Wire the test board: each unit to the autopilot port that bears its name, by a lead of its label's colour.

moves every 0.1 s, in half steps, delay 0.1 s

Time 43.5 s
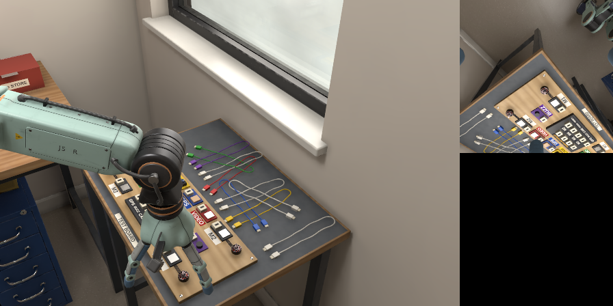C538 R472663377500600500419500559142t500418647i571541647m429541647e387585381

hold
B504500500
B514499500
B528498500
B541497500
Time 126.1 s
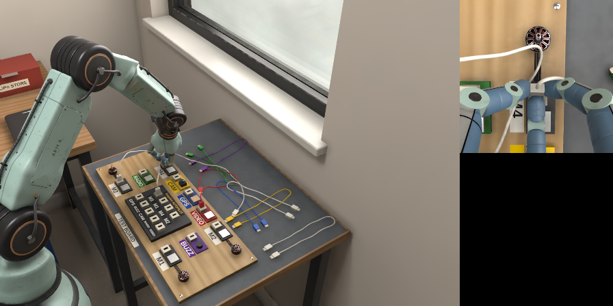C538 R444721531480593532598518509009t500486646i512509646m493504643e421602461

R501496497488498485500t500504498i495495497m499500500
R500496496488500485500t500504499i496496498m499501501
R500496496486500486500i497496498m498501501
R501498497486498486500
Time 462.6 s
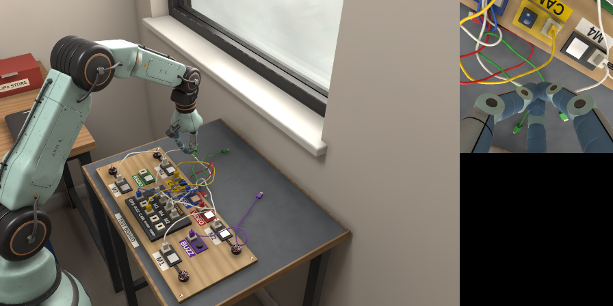C538 R466705523500600500445500584000t500495648i505504649m494504649e421602461

hold
hold
hold
hold
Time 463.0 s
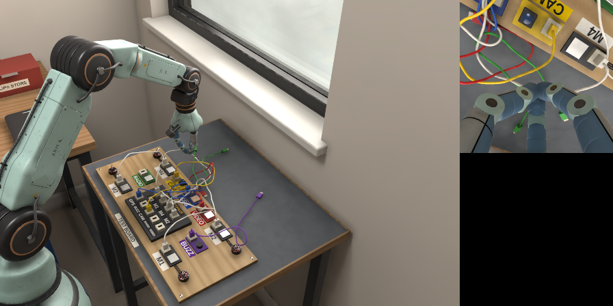C538 R466705523500600500445500584000t500495648i505504649m494504649e421602461

hold
hold
hold
hold
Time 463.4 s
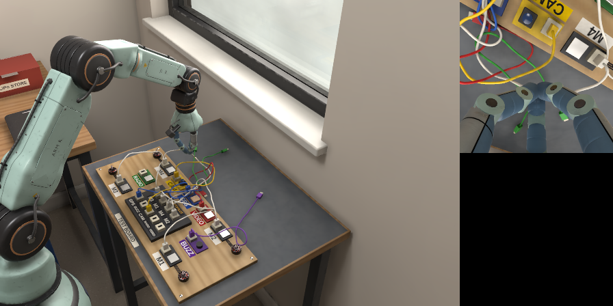C538 R466705523500600500445500584000t500495648i505504649m494504649e421602461

hold
hold
hold
hold
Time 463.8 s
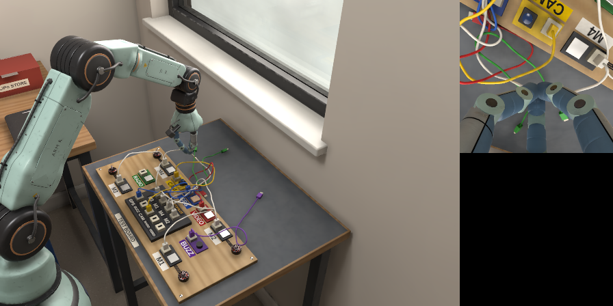C538 R466705523500600500445500584000t500495648i505504649m494504649e421602461

hold
hold
R499494498
R498488494
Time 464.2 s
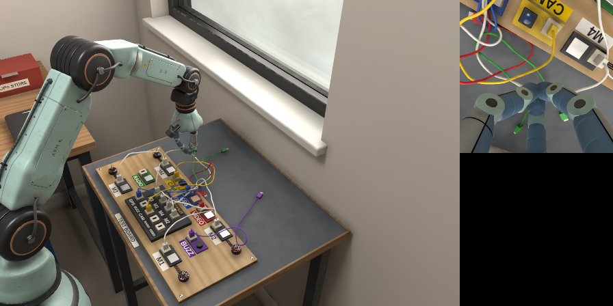C538 R466705523500600500445500584000t500495648i505504649m494504649e421602461

R493478492
R488472490
R482472487
R481478488
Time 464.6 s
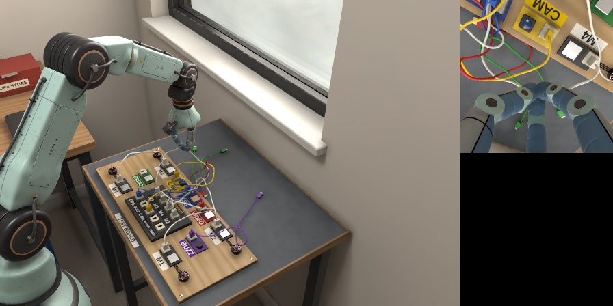C538 R464700521500600500445500584000t500495648i505504649m494504649e419599459

R486486490
R492492495
R495496498
hold
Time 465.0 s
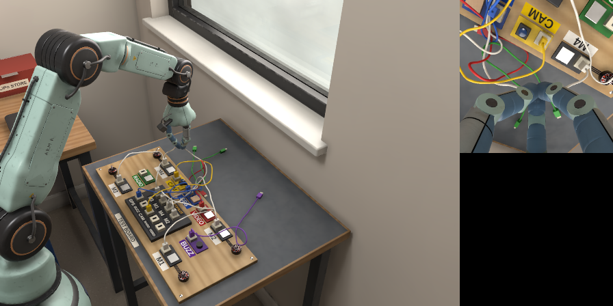C538 R462697519500600500445500584000t500495648i505504649m494504649e416596456

hold
R502500499
hold
hold
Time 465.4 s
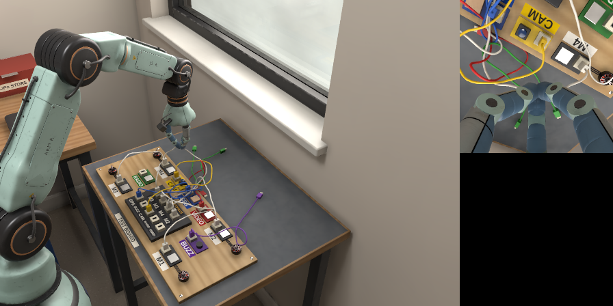C538 R462697519500600500445500584000t500495648i505504649m494504649e416596456

hold
hold
hold
hold
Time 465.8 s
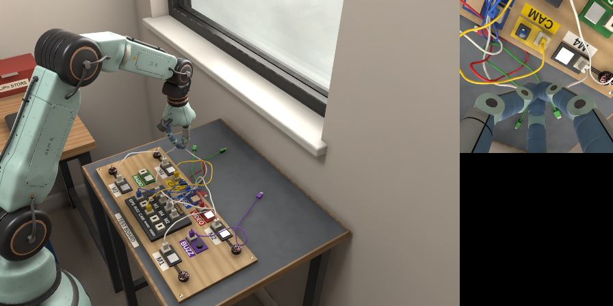C538 R462697519500600500445500584000t500495648i505504649m494504649e416596456

hold
hold
hold
hold
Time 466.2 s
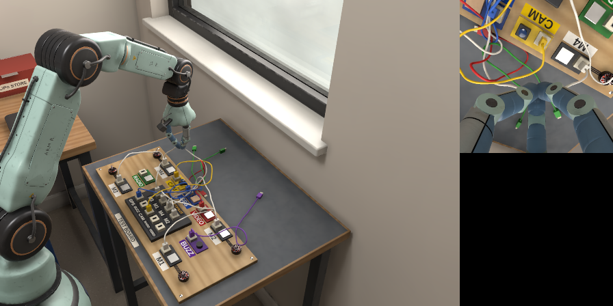C538 R462697519500600500445500584000t500495648i505504649m494504649e416596456

hold
hold
hold
hold
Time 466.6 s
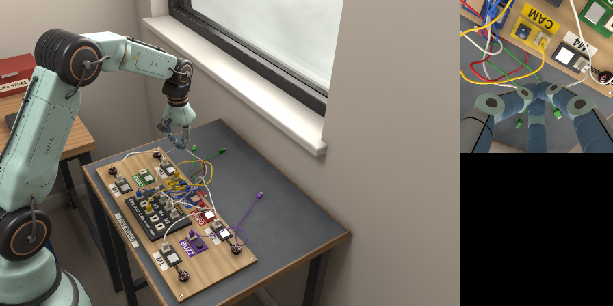C538 R462697519500600500445500584000t500495648i505504649m494504649e416596456

R494500496
R486500492
R476500488
R468502482
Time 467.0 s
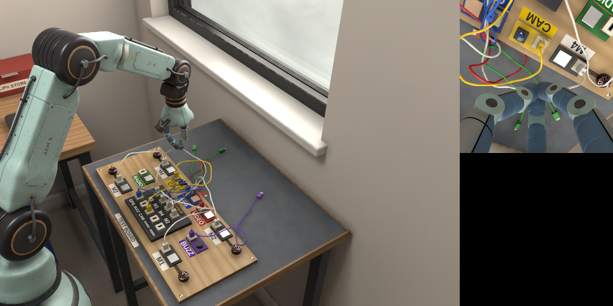C538 R460697518500600500445500584000t500495648i505504649m494504649e415595455

R465504481
R468504484
R479504489
R488504492
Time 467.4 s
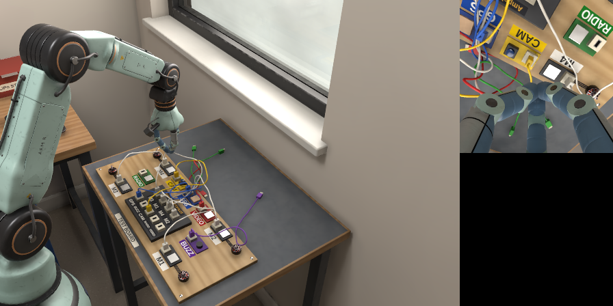C538 R452698514500600500445500584000t500495648i505504649m494504649e411591451

R494502496
hold
R500500500
hold
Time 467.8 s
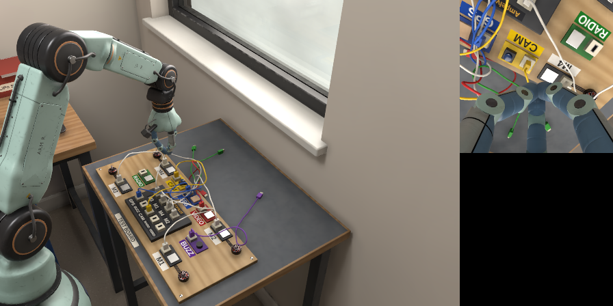C538 R451698513500600500445500584000t500495648i505504649m494504649e411591451

hold
hold
hold
hold
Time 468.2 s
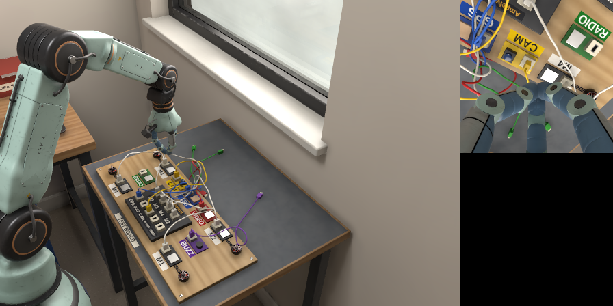C538 R452699513500600500445500584000t500495648i505504649m494504649e411591451

hold
hold
hold
hold
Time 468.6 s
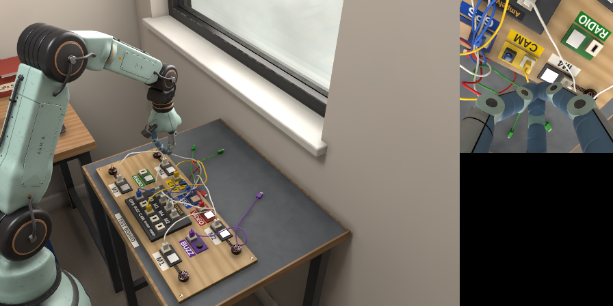C538 R452699513500600500445500584000t500495648i505504649m494504649e411591451

hold
hold
hold
hold
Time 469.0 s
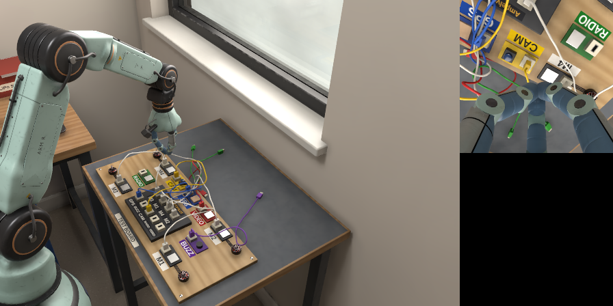C538 R452699513500600500445500584000t500495648i505504649m494504649e411591451

hold
hold
hold
hold
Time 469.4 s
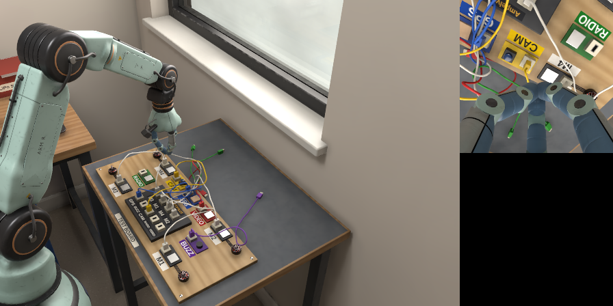C538 R452699513500600500445500584000t500495648i505504649m494504649e411591451

hold
hold
hold
hold
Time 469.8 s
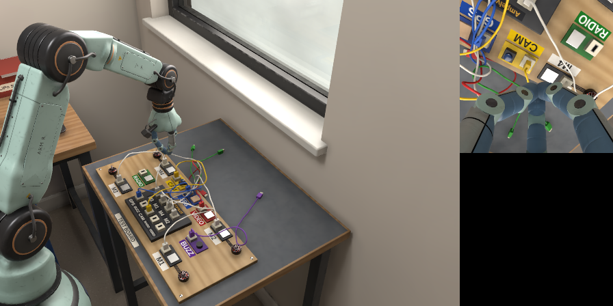C538 R452699513500600500445500584000t500495648i505504649m494504649e411591451

hold
hold
hold
hold
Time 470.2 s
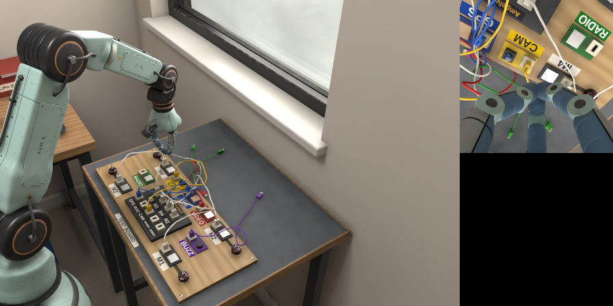C538 R452699513500600500445500584000t500495648i505504649m494504649e411591451

hold
hold
hold
hold
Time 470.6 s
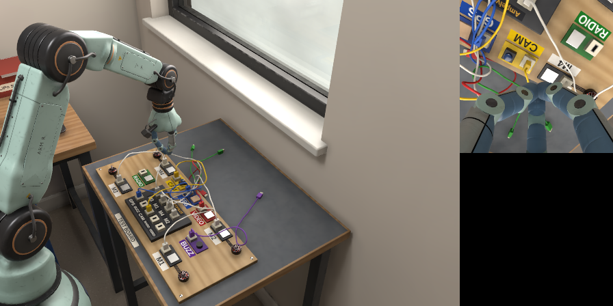C538 R452699513500600500445500584000t500495648i505504649m494504649e411591451

hold
hold
hold
hold
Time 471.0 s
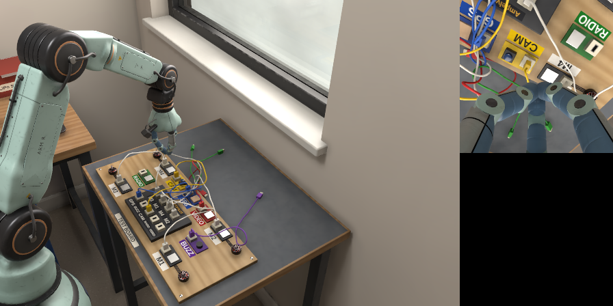C538 R452699513500600500445500584000t500495648i505504649m494504649e411591451

hold
hold
hold
hold
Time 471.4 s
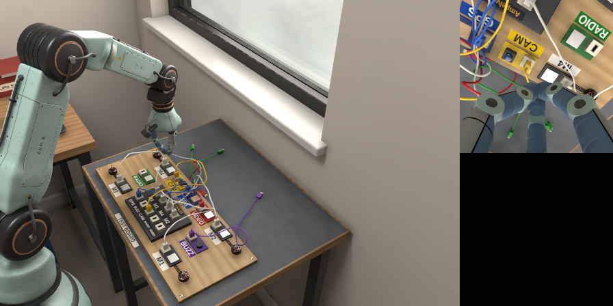C538 R452699513500600500445500584000t500495648i505504649m494504649e411591451

R495502498
R488502496
R479504491
R470508488
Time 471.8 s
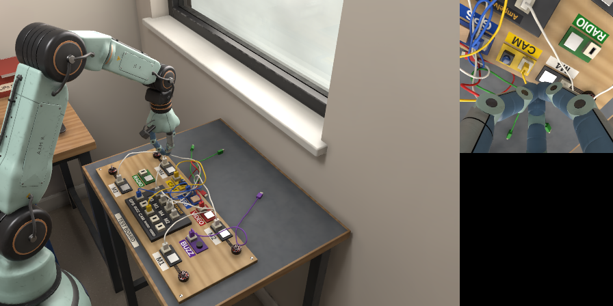C538 R450699513500600500445500584000t500495648i505504649m494504649e410591451

R465510487
R465512487
R470512488
R473512491
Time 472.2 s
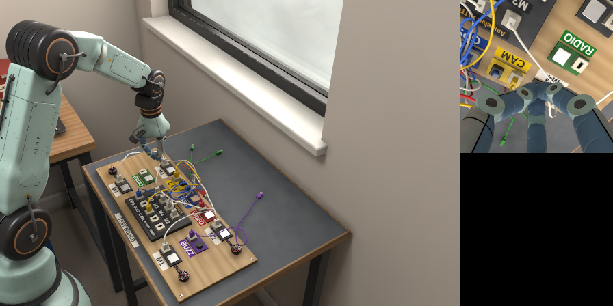C538 R443701510501600500445500584000t500495648i505504649m494504649e407589448

R481508494
R490504495
R495502498
hold
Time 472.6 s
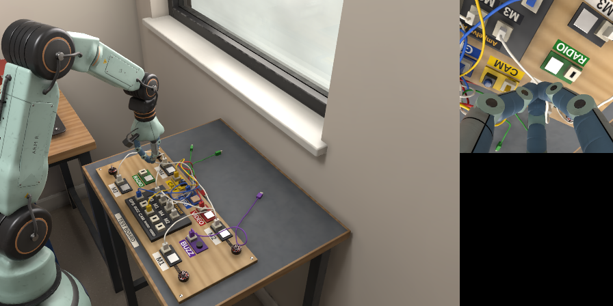C538 R439703508500600500445500584000t500495648i505504649m494504649e406588447

hold
hold
hold
hold
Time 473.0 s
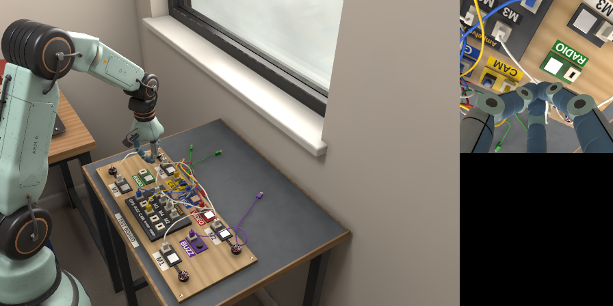C538 R439703508500600500445500584000t500495648i505504649m494504649e406588448

hold
R495506498
R490514495
R485526493
R482536492
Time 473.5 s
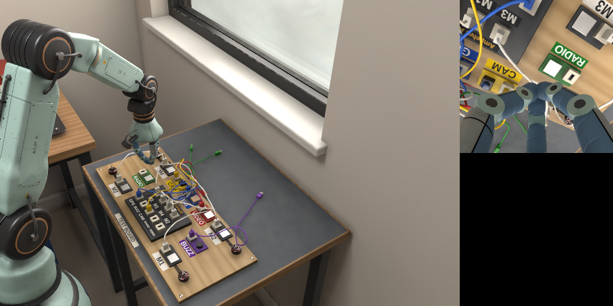C538 R438704508500600500445500584000t500495648i505504649m494504649e406588448

R482540492
R486536492
R492526495
R495516498i481488487
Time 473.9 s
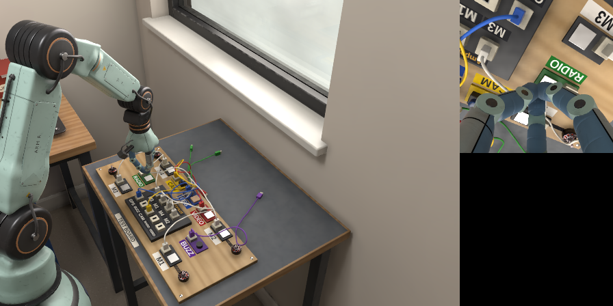C538 R434713506500600500445500584000t500495648i505504649m494504649e406589450

R497508499
hold
hold
hold
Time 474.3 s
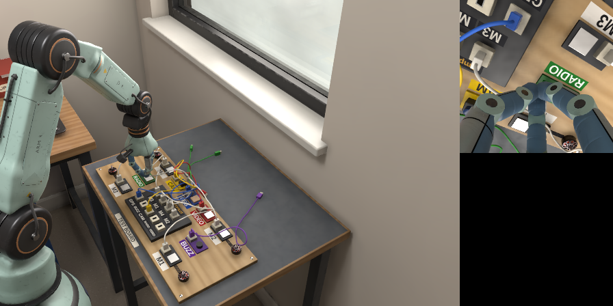C538 R434715506500600500445500584000t500495648i505504649m494504649e407590451

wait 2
Rt500512493i483489488m517490488
Rt500502496i494495493m506496493
Rt500489499i507503497m493503497
Rt500485499i513506498m488506498
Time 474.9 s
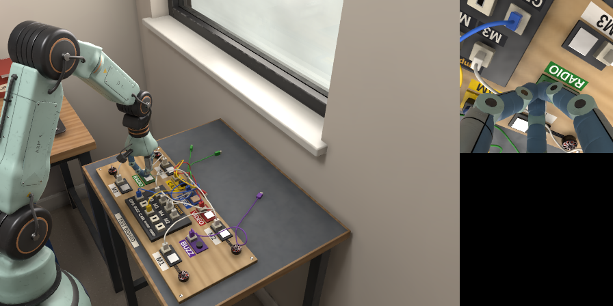C538 R434715506500600500445500584000t500494647i505504649m494504648e407590451

Rt500485500i513507499m488508499
Rt500492500i509505500
Rt500498500i503502500m497502500
Rm500500501
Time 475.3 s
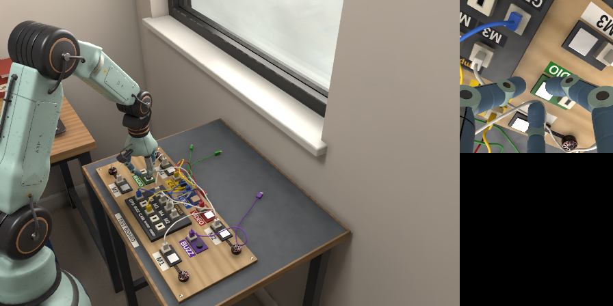C538 R434715506500600500445500584026t500479646i518510646m482510646e407590451

R503500501i500500501
R505500502
R506498504502500499500
R506496504506500498500
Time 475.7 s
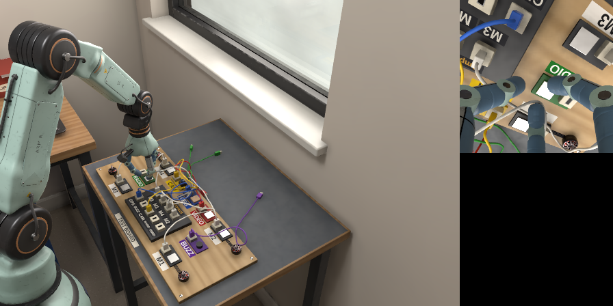C538 R434715506500600500445500584026t500479646i519511647m482510647e407590451

R508492504512500493500
R510486505520500490500
R512478504526500488500
R510474505529500485500
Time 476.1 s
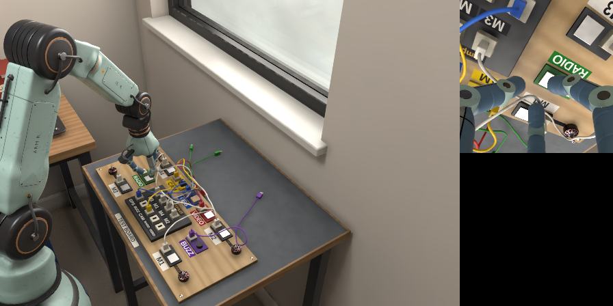C538 R436713508505599509445495583026t500479646i518511647m482510647e406588448

R510472505525500486500
R508468505516500492500
R508464505
R508466505504500499500
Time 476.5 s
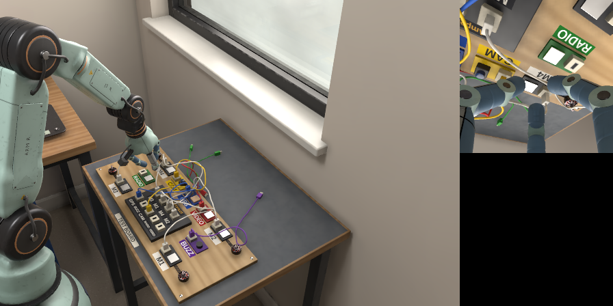C538 R439706509513596526444485582026t500479646i518511647m482510647e402584440

R506472504
R503480503
R503490501
hold
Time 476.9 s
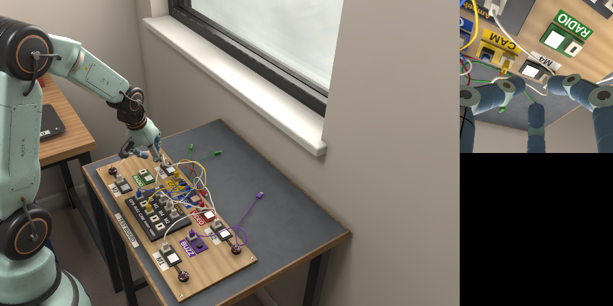C538 R440700510514595528444484581026t500479646i518511647m482510647e400582436

hold
hold
hold
hold
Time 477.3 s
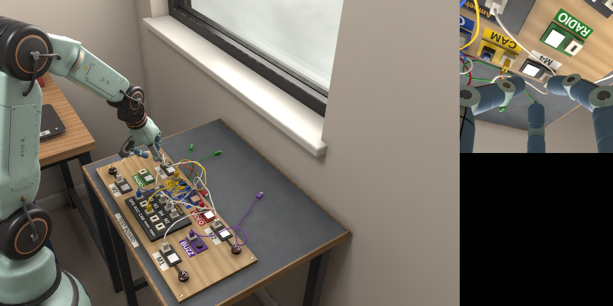C538 R440700510514595528444484581026t500479646i518511647m482510647e400582436

hold
hold
hold
R500498500t500501500i498499500m501499500
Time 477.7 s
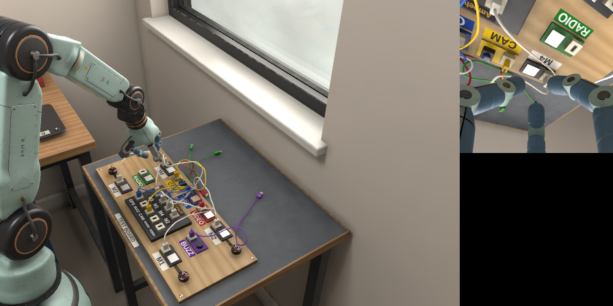C538 R440700510514595528444484581026t500479646i518511647m482510647e400582436

R507484502498498501500t500502500i496498499m503498499
R520470507496494501500t500505498i492496496m508496496
R552466519487478505500t500501500i497498499m503499499
R584468530476460509500t500504499i495497498m505497498
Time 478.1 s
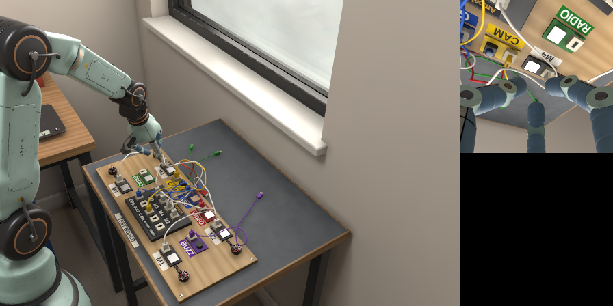C538 R442696511513595527443485581019t500481646i515509646m485508646e400582436

R604482538471452509500t500499500i501500501m499501501
R610498538470450505500t500499501i503502502m497502502
R603508530475454503500m496502502
R588512523481462501500i503502501
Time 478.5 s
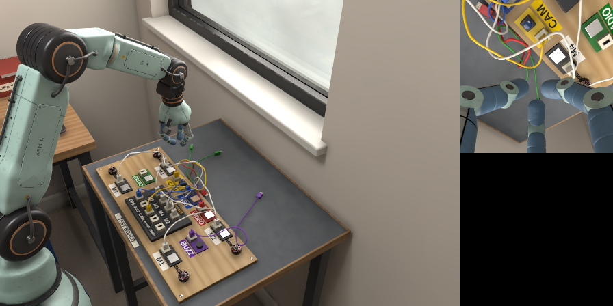C538 R463692518501600509419495559016t500482646i513508645m487508645e414592451

R561510515490476497500
R536506510497490497500
R517502504
R504502500502500499500
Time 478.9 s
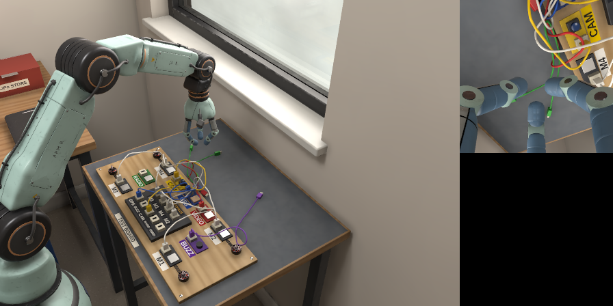C538 R477694521500600499409500542021t500481647i516509646m484509646e424602459

R500500500
hold
R502500499
R507500489497496499500
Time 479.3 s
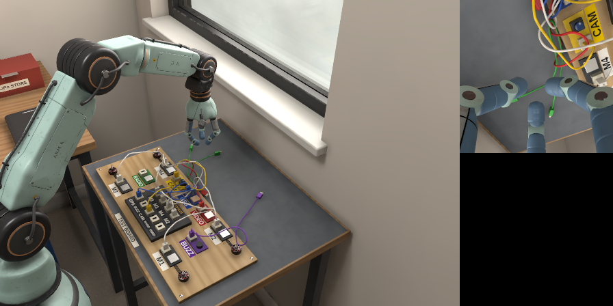C538 R478694521500600500409500542021t500481647i516509646m484509646e424603459

R515500477493492498500
R527500458489484498500
R538500441484478497500
R541500438482478498500
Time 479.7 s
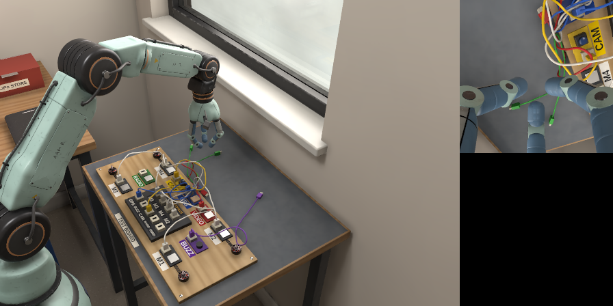C538 R482694514501600494406503533021t500481647i516509646m484509646e426603458

R536500444484482497500
R526500460490486495500
R515500477492492496500
R507500489496496500500
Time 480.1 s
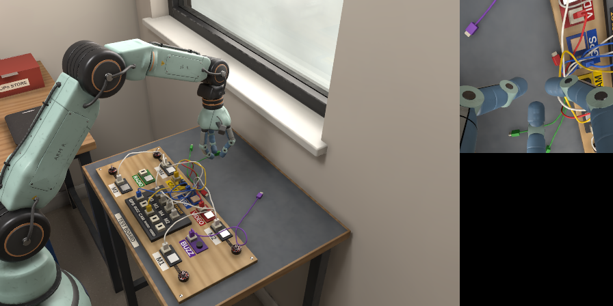C538 R489694504505599485403508521021t500481647i516509646m484509646e427603457

hold
hold
hold
R501502502502510499500
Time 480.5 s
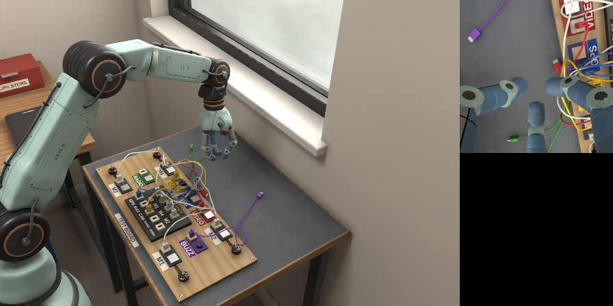C538 R490694502505598483402508520021t500481647i516509646m484509646e428603457

R503506503506520500500
R507510502511536502500
R510514503513550501500
R508516505517558500500
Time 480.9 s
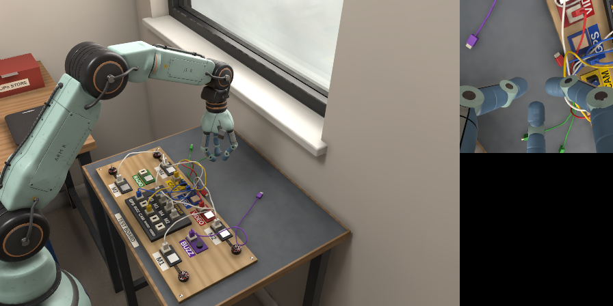C538 R491696503501599488409506540021t500481647i516509646m484509646e429603456

R506518504516560498500
R505518502512562498500
R506518504508562499500
R507518506506562498500
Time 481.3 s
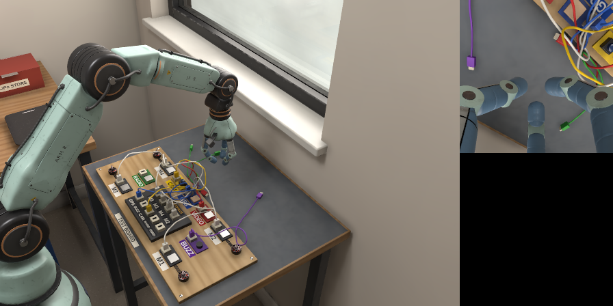C538 R492700504500600499436501577021t500481647i516509646m484509646e431603454

R506520504502562499500
R503520503500562500500
R503520503500562500500
R501520504500562500500
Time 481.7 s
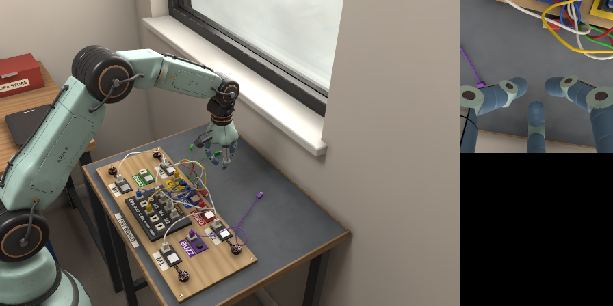C538 R493705505500600500485500599021t500481647i516509646m484509646e432605456

R501520502500562500500
R501520502500560500500
R499520503500562500500
R499520503496562501500
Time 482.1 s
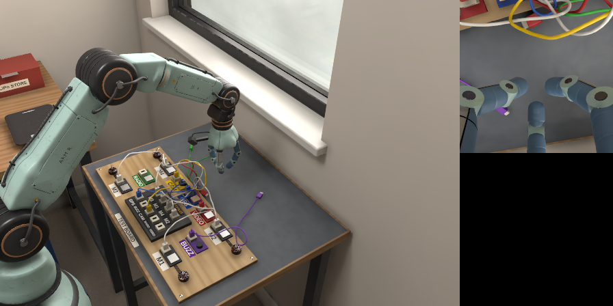C538 R493709506500600500526500597021t500481647i516509646m484509646e433607456

R498520501493562503500
R498520501488562507500
R497520503485564510500
R497520503483562513500
